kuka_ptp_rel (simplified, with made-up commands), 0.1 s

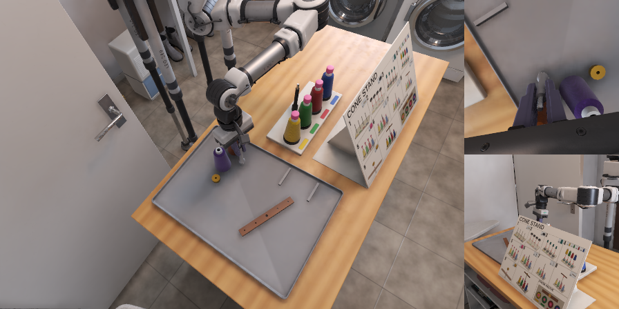R joints -36 100 90 123 92 85 -91, 643 -176 97, 17 1 -98, 5 -100 0, 12. Torso joints 682. Base. Camera 1020 -397 820, -45 23 -86, 60 79 -11

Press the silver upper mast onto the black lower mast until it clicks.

GRIP(0.0)
